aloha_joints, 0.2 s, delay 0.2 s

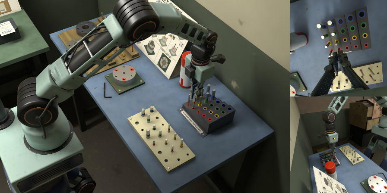R joints 19 47 23 90 -22 48 13, 584 -24 95, 1 1 -100, 0 -100 -1, 5. Torso joints 399. Base. Camera -52 -704 1080, 35 58 -74, 85 -52 -1
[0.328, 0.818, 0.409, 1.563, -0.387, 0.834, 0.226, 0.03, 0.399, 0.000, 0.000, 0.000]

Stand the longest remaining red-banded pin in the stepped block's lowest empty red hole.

[0.327, 0.823, 0.407, 1.563, -0.389, 0.828, 0.227, 0.00, 0.399, 0.000, 0.000, 0.000]
